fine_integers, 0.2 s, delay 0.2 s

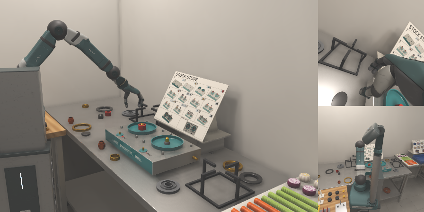R 166 -590 157, 11 -1 -99, 0 -100 1, 56, tips 15 11 124, 24 82 125, 6 82 125. Base. Camera -1609 -254 695, 92 -26 -29, -26 -96 1
16627,-59013,15734,31276,-21,1749,5627,1487,1112,12449,2390,8237,12542,610,8240,12533,0,0,0

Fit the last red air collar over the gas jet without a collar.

16581,-59025,15752,31271,-31,1733,5649,1489,1087,12447,2388,8229,12543,607,8260,12537,-2,0,2154
